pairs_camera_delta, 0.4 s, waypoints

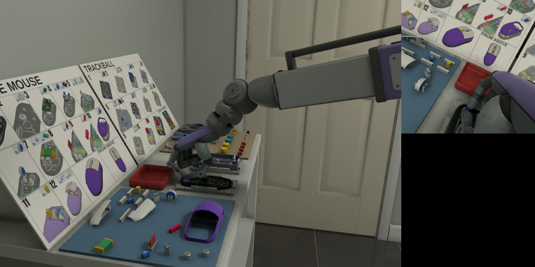R -30 109 865, -6 100 2, -96 -7 27, 0, tips 18 37 104, 20 58 103, 7 33 70, -8 29 65, -17 31 57. Base. Camera 371, 1 -96 -29

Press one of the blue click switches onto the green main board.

position x=+0 y=+1 z=+0 rotation rx=+0.2 ry=+0.0 rz=+0.0 thumb thumb_x=+0 thumb_y=+5 thumb_z=-3 index index_x=+0 index_y=-5 index_z=-2 middle middle_x=+0 middle_y=+0 middle_z=+0 ring ring_x=-1 ring_y=+0 ring_z=-1 little little_x=+0 little_y=+0 little_z=+1 | base forward=+0 left=+0 turn_left=+0.0
